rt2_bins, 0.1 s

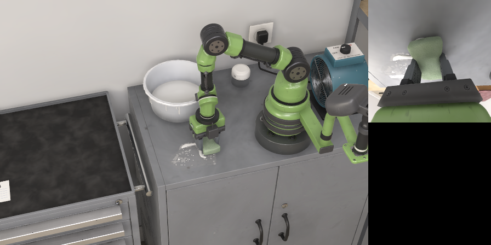R 242 -20 16, 0 0 -100, -99 -14 0, 41. Camera 618 1176 1347, -18 -69 -71, -97 26 -1

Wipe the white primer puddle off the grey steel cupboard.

0 135 128 128 128 128 128 147
